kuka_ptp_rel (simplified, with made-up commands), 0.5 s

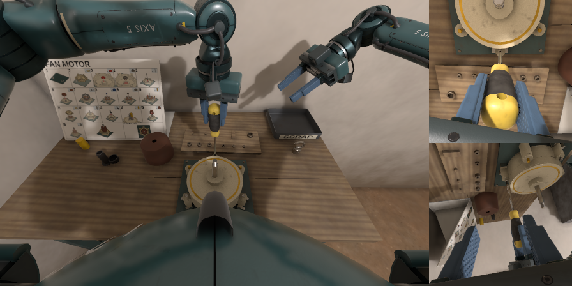R joints 100 49 -97 72 -35 87 97, 507 -205 255, -20 72 -66, -97 -26 1, 52. L joints 106 15 -94 93 -75 89 -116, 427 0 220, 1 -1 -100, 24 97 0, 32. Torso joints 385. Base. Head 0 49. Camera 107 0 490, 66 0 -75, 0 -100 0

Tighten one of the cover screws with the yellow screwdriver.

R: PTP_REL {A1 0.01, A2 0.07, A3 0.00, A4 0.12, A5 -0.01, A6 -0.05, A7 0.01}
L: PTP_REL {A1 3.17, A2 -0.53, A3 -1.33, A4 -1.04, A5 3.43, A6 -0.16, A7 34.74}
L: GRIP(0.3)
